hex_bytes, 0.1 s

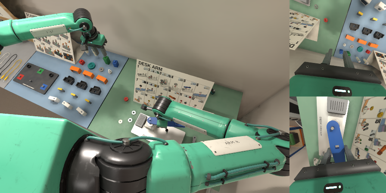R 5 830 239, 0 100 0, 15 1 99, 43. L -310 647 572, 0 100 0, -95 0 30, 37. Base. Camera 968, -10 90 42, 99 11 0

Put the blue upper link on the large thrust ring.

8CC7DC8287F48018F3B3D800800800800800800AAF800800800
